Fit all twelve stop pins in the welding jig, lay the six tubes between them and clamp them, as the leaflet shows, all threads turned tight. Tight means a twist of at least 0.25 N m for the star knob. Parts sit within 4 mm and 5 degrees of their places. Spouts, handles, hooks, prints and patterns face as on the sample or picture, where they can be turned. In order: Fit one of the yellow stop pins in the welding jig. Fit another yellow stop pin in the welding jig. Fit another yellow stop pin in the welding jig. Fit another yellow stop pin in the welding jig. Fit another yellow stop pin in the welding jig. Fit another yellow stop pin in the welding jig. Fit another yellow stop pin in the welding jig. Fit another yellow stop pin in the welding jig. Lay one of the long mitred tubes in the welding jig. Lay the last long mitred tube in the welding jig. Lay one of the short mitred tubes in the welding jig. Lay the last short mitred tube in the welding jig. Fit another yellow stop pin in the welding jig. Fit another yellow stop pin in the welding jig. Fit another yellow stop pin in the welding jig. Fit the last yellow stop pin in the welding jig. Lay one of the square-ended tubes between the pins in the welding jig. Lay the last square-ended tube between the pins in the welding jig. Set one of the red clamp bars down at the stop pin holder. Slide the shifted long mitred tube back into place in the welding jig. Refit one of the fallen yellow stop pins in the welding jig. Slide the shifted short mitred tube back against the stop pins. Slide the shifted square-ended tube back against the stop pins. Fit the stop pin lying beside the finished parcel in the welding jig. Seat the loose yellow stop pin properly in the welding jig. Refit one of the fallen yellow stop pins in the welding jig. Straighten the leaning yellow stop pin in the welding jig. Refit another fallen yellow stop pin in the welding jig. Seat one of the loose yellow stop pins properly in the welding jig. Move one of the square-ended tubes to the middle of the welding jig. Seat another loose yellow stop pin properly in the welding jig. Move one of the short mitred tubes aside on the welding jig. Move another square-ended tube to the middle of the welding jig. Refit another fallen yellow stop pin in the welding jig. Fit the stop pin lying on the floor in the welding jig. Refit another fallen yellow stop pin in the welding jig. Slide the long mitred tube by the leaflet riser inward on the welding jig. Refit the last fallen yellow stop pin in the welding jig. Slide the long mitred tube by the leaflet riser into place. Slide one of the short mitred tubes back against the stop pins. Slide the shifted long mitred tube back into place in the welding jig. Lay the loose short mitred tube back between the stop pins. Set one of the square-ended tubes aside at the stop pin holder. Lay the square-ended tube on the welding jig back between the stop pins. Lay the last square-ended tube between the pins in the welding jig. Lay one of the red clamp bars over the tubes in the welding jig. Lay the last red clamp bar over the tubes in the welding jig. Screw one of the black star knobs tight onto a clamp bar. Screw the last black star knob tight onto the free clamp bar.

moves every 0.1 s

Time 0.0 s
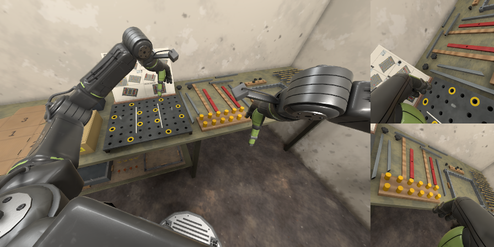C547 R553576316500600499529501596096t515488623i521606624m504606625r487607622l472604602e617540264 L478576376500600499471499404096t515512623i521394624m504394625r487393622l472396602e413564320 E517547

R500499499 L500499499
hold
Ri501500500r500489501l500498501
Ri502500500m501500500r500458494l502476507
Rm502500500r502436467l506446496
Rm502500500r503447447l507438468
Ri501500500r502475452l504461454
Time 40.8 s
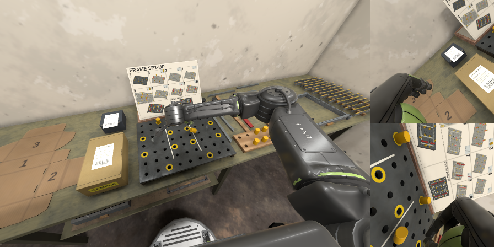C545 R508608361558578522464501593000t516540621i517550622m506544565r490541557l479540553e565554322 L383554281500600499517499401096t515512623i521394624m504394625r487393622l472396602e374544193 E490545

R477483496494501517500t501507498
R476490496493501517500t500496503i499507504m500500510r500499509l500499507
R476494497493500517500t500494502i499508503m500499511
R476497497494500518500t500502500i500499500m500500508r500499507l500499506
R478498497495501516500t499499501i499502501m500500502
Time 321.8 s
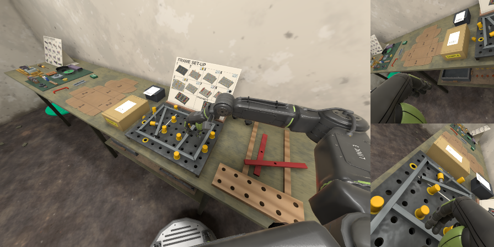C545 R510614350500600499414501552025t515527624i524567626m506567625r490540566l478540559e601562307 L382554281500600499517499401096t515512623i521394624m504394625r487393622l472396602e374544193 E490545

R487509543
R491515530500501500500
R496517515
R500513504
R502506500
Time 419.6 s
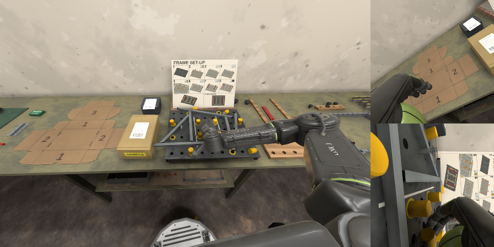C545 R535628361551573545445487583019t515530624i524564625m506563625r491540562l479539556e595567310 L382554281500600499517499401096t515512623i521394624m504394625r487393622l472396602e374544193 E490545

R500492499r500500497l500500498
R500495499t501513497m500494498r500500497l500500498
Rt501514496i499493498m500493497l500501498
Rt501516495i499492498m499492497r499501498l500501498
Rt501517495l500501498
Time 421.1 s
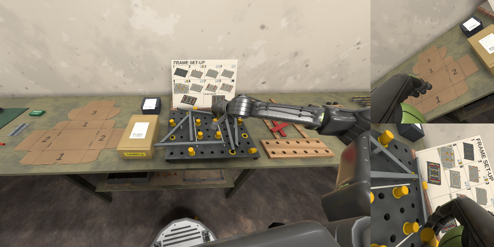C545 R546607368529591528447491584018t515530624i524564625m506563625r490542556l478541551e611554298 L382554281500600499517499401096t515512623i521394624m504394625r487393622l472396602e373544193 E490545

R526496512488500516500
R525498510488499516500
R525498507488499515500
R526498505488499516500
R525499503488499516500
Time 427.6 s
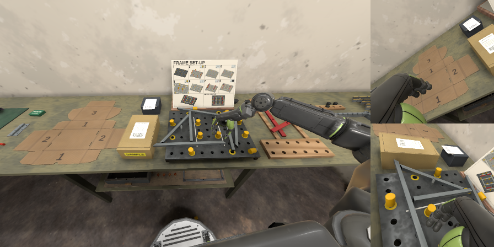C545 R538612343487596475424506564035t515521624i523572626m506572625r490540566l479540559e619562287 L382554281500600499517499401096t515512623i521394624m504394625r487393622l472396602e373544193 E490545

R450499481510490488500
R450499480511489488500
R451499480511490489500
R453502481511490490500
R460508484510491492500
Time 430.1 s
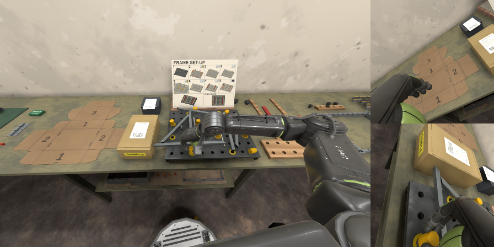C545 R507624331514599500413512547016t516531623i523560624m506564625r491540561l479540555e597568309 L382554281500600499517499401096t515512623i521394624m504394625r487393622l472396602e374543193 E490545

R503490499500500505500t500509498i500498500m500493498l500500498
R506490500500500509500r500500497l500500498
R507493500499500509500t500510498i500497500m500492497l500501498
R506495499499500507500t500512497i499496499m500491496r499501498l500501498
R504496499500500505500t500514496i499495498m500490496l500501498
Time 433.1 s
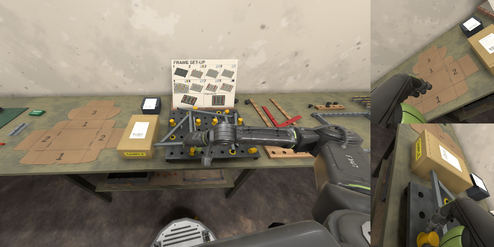C545 R509626330503599512412497547016t515531624i523558624m506564626r490543556l478542551e605572302 L382554281500600499517499401096t515512623i521394624m504394625r487393622l472396602e374544193 E490545

Rt500504499i500499500m500497499
Rt501499500i500501500m500501500
Rt501497500i500504500m500503500
Rt501495500i500506500m500505500
Rt500494500i500509501m500505500r500498504l501498502
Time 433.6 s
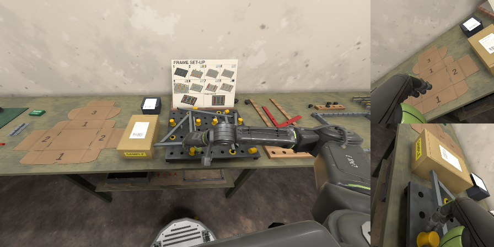C545 R509626330503599512412497547024t515527624i523563624m507568626r490543556l478542551e604572302 L382554281500600499517499401096t515512623i521394624m504394625r487393622l472396602e374544193 E490545

Rt500496500l500499503
Rm500501500r500498507l501498506
R501498499i500502500r500500504
R501491499m500499499r500500504l500499502
R501482501l500500502
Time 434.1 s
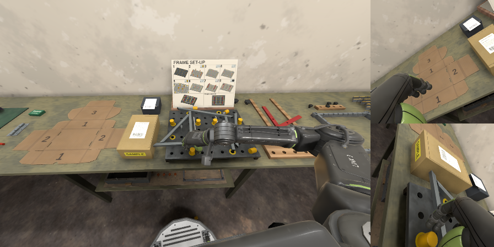C545 R509624330503599512412497547031t515524624i523569625m507570625r490541563l479539557e605572302 L382554281500600499517499401096t515512623i521394624m504394625r487393622l472396602e373544193 E490545

R501471505500498501500r500500502
R501465513499495501500r500500502
R502475530497490500500l500500501
R501489546496486500500r500499501l500500501e488487512
R501497554496484500500e481492516
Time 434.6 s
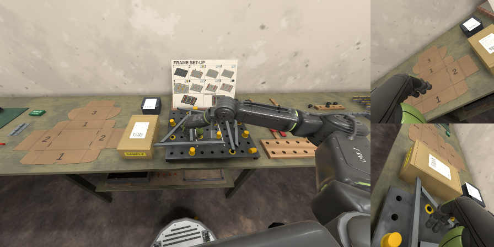C545 R509613345500600508406498533031t515524624i523570625m507570625r490541566l478539559e603564305 L382554281500600499517499401096t515512623i521394624m504394625r487393622l472396602e373544194 E490545

R501499555496483500500
R501499554496483500500
R501500552496483500500
R501506547497485499500
R502513540498487499500
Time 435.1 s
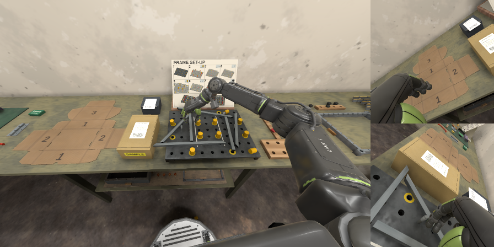C545 R509614370500600500400500506031t515524624i523570625m507570625r490540566l478540559e584566316 L382554281500600499517499401096t515512623i521394624m504394625r487393622l472396602e374544193 E490545

R502517525499492500500
R503517510
R503511501
R503504499
hold
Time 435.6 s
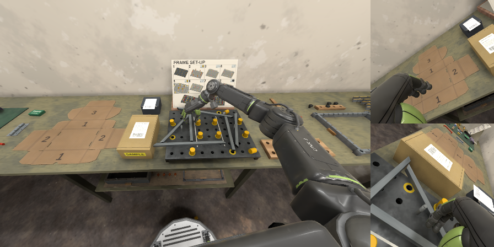C545 R509621376500600499400500499031t515524624i523570625m507570625r490540566l478540559e575569318 L383554280500600499517499401096t515512623i521394624m504394625r487393622l472396602e374543193 E490545

hold
R500503500t500503500i500497500m500497500
R500508500t500505500i500499500m500498500
R501512500t500503500i500498500m500498500
R501514499t500506499i500498500m500498500
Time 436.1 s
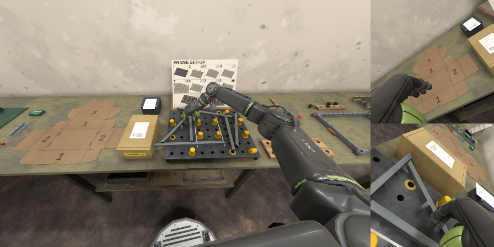C545 R509625376500600499400500499025t515527624i523568625m507567625r490540566l478540559e575571318 L382554281500600499517499401096t515512623i521394624m504394625r487393622l472396602e374544193 E490545

R501513499t500499500i500501500m500501500
R501510499t500505499i500498500m500498500
R501505499t500498500i501500500m500500501
Ri500499500
Rt500497501m500501500
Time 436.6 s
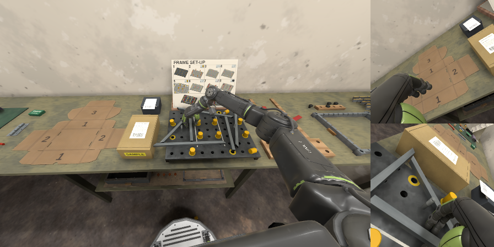C545 R509629376500600499400500499023t515529624i524567625m507567626r490540566l478540559e574573318 L382554281500600499517499401096t515512623i521394624m504394625r487393622l472396602e374544193 E490545

hold
hold
hold
hold
R502498500
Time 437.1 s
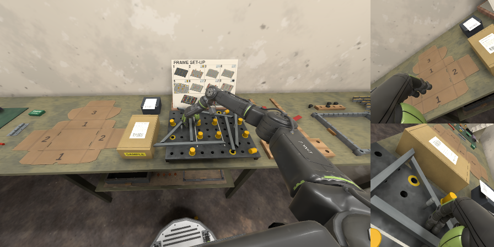C545 R509629376500600499400500499025t515527625i523567625m507567625r490540566l478540559e574573318 L382554281500600499517499401096t515512623i521394624m504394625r487393622l472396602e374544193 E490545

hold
hold
hold
Rt500506500i500496500m500495500
hold
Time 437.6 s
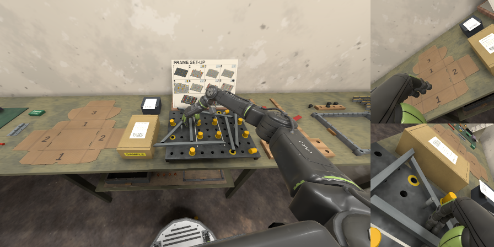C545 R509629376500600499400500499021t515529625i524565625m507565625r490540566l478540559e574573318 L382554281500600499517499401096t515512623i521394624m504394625r487393622l472396602e374544193 E490545

Ri500496500m500495500
Rt500505500i500496500m500495500
Rt500505500i500496500m500495500
Rt500503500i500495500m500497500
Rt500504499i500499500m500498499
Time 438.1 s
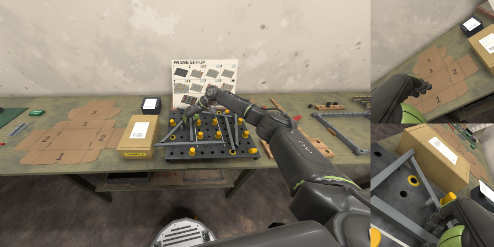C545 R509629376500600499400500499012t515533625i524560626m507560626r490540566l478540559e574573318 L382554281500600499517499401096t515512623i521394624m504394625r487393622l472396602e374543193 E490545

Rt501511496i499497498m499496497r500500498l501500499
Rt501517493i499494497m499493496r500500497l501500497
Rt502518493i499492497m499491496
R501495499r500500497e501494501
R501487498t501516495r500500497l500500498
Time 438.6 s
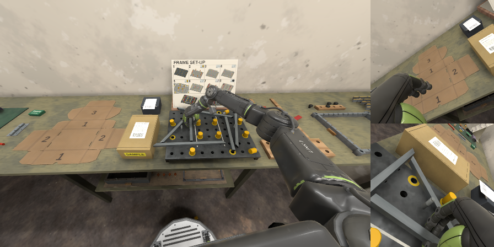C545 R509628376500600499400500499010t515536624i524561625m506560625r490540562l479540556e574572318 L382554281500600499517499401096t515512623i521394624m504394625r487393622l472396602e374544193 E490545

R502479498l500500498
R502473497r500500497l500501498
R503474497500504500500
R506482496500510500500r500501497l500501498
R509490495500515500500
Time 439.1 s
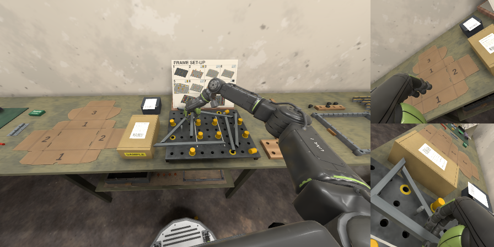C545 R511618375500600500400500509010t515535624i524560625m506560625r491540558l479541553e580567317 L382554281501600499517499401096t515512623i521394624m504394625r487393622l472396602e374543193 E490545

R509495494500518500500
R509497494500519500500r499501499l500501498
R508498494500519500500e520492492
R508499494500519500500
R508498494500518500500r500501499
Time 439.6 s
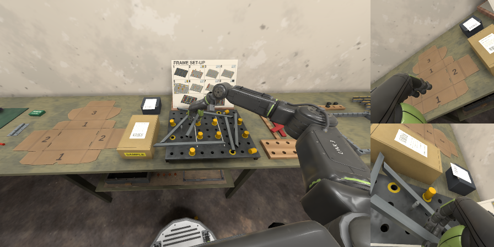C545 R514617373500600500408501539010t515535624i524560625m506560625r490541557l478542551e591564313 L382554281500600499517499401096t515512623i521394624m504394625r487393622l472396602e374543193 E490545

R508499494500519500500
R508498494500519501500
R508498494500519501500
R509498495500519500500
R509499495500519500500
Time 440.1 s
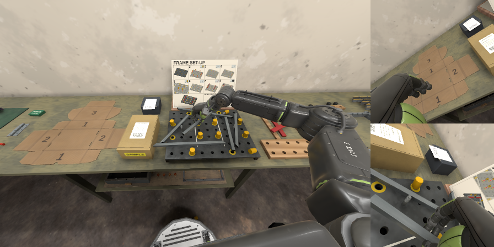C545 R519617370500600500429500571010t515535624i524560625m506560625r490542556l478542551e598562309 L382554281500600499517499401096t515512623i521394624m504394625r487393622l472396602e374543193 E490545

R508499494500519500500
R508499494500519500500e505497497
R508499494500519500500e504495498
R508498494500519500500
R508498494500519500500
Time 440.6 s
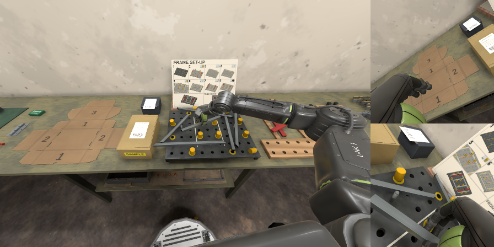C545 R523616367500600500458500591010t515535624i524560625m506560625r490542556l478542551e600560308 L382554281500600499517499401096t515512623i521394624m504394625r487393622l472396602e373544193 E490545

R508498494500519500500
R509499495500519500500
R508500495500518500500
R508502494500517500500
R506505495500515500500
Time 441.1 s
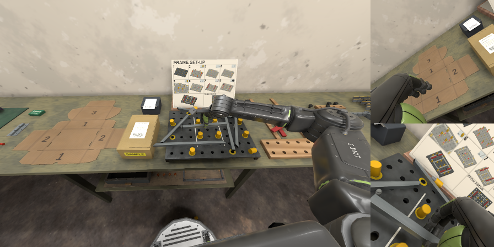C545 R527617364500600500490500600010t515535624i524560625m506560625r490542556l478542551e600562308 L382554281500600499517499401096t515512623i521394624m504394625r487393622l472396602e373544193 E490545

R504508497500510500500
R502508498500505500500
hold
hold
hold
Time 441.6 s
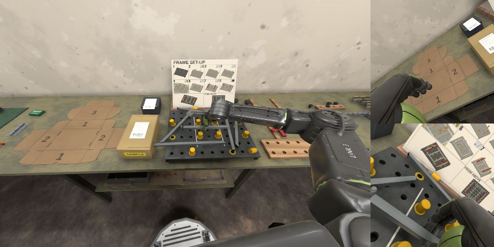C545 R527620364500600500497500600010t515535624i524560625m506560625r490542556l478542551e599564308 L382554281500600499517499401096t515512623i521394624m504394625r487393622l472396602e373544193 E490545

R502505498
R502511498500499499500
R502516499
R501516500
R501513499
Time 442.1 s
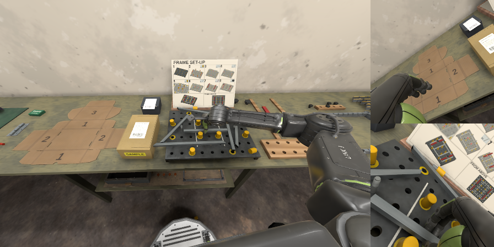C545 R528628364501600500496501600010t515535624i524560625m506560625r490542556l478542551e598567308 L382554281500600499517499401096t515512623i521394624m504394625r487393622l472396602e373544193 E490545

R500507499e498500501
R500502499
hold
hold
hold
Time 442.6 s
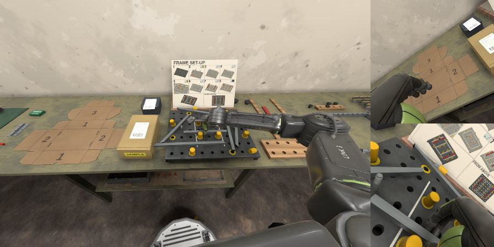C545 R528629364501600500496500600010t515535624i524560625m506560625r490542556l478542551e598567308 L382554281500600499517499401096t515512623i521394624m504394625r487393622l472396602e374543193 E490545

R501499499t501508498i499496499m500496499
Rt499500500i500499500m500499500
Rt500498500i500502500m500502500
Rt500496500i500504500m500504500
Rt500489500i500511500m500511500r500499502l500499501
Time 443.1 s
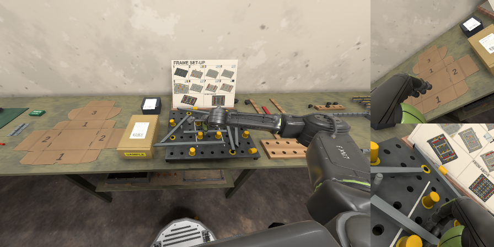C545 R528629364501600500496500600016t515532625i524563625m506563626r490542556l478542551e598567308 L382554281500600499517499401096t515512623i521394624m504394625r487393622l472396602e374543193 E490545

Rt500488500i500511500m500510500r500497503l501497503
Rt500491500i500507500r500499506l500499504
Rr500499504l500499503
Rr500500503l500501504
Rr500500502l501499504
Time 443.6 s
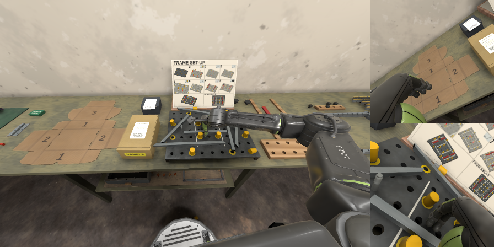C545 R528629364501600500496500600036t515521625i524572625m506572626r490540562l478540556e598567308 L382554281500600499517499401096t515512623i521394624m504394625r487393622l472396602e374543193 E490545

R501495499r500500502l501499504
R501488499t500501500r500500502
R500477500r500500502
R497465501500501500500r500500502
R487464504500501498500
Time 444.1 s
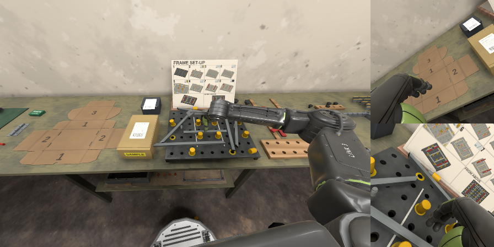C545 R526618364502600500497500600035t515522625i524572625m506572626r490540565l479539559e598564309 L382554281500600499517499401096t515512623i521394624m504394625r487393622l472396602e373544193 E490545

R471474510500502497500
R459486515500502497500e454492525
R452494517501503496500
R451498517501503496500
R450499516501503496500
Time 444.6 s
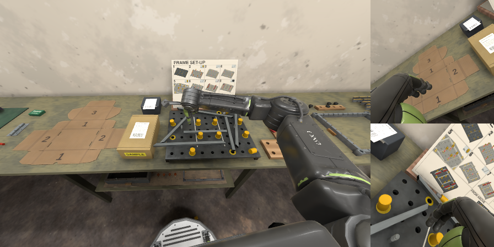C545 R503613373509600499502500600035t515522625i524572625m506572626r490540566l479539559e575561320 L382554281500600499517499401096t515512623i521394624m504394625r487393622l472396602e374543193 E490545

R451498517501502496500
R452499516501502496500e438497505
R459505514500502497500e442499501
R471515510501502498500
R485521506501501499500
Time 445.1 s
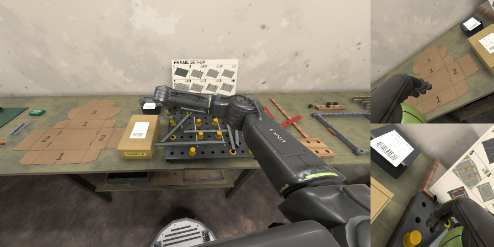C545 R483616380515599499505500600035t515522625i524572625m506572626r490540566l479539559e546561322 L383554281500600499517499401096t515512623i521394624m504394625r487393622l472396602e374544193 E490545

R496522502
R501520500
R502517499
R501511499
R501505499
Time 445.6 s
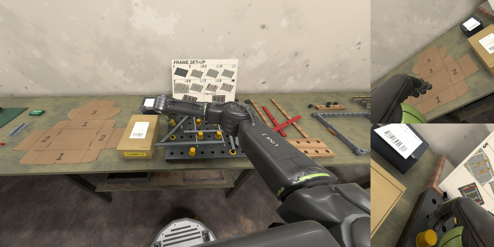C545 R482626380515599500505500600035t515522625i524572625m506572626r490540566l479539559e542566321 L383554281500600499517499401096t515512623i521394624m504394625r487393622l472396602e374544193 E490545

hold
hold
hold
Rt500512500i500489500m500488500
hold
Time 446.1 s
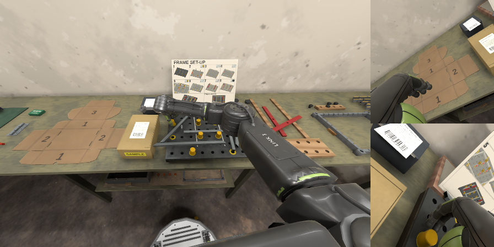C545 R482626381515599500505500600025t515527625i524567626m506567626r490540566l479539559e542567321 L383554281500600499517499401096t515512623i521394624m504394625r487393622l472396602e374544193 E490545

Rt500508500i500491500m500492500
Rt500504498i499500499m500499498
Rt501510497i499500499m500496497r500501498l500500498
Rt501515495i499497498m500493496r500500497l501500497
R500497499t501513496
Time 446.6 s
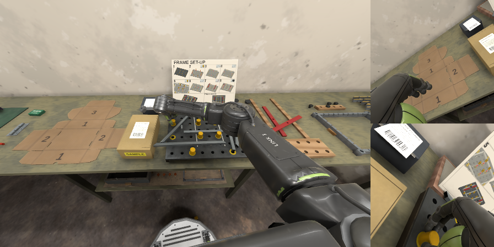C545 R482626380515599500505500600017t516532624i523562624m507566626r490540563l479539557e542567321 L383554281500600499517499401096t515512623i521394624m504394625r487393622l472396602e374544193 E490545

R500493499t500513496i499495499m499489496r500500497l501501497
R500490499500500501500t500513496r500500497
R502490499500500502500l500500498
R504491499500500505500t499509497i500499500m500492497r500500497l500500498
R506492499500500509500l500500498
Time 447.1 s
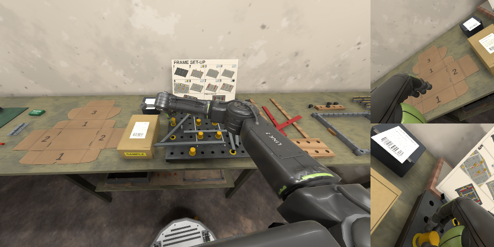C545 R482623380512599500505500600016t516532624i523561624m506565626r490540560l479539554e545565322 L383554281501600499517499401096t515512623i521394624m504394625r487393622l472396602e374544193 E490545

R507493500500500510500r500501497l500501498
R506495500499500508500t500511497i500498499m500491497l500501498
R503496499t500513496i500497499m500490496e507498500
R501497499500500502500t500515496i500496499m500489496r499501499l500501499e501495501
Re501498500
